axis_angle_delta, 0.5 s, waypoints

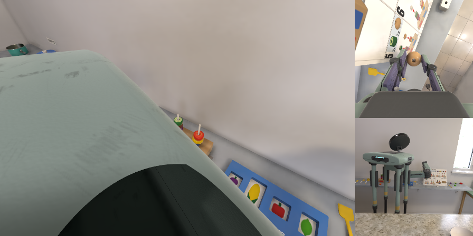R 619 -303 133, 15 -18 -97, -77 -64 0, 35. Base. Camera 202 67 551, 40 59 -70, 83 -56 0

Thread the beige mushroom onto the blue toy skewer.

position: -2.1 12.6 2.3; rotation: 0.48 0.70 0.52 0.5; gripper: 0.0
base: 0.0 0.0 0.0
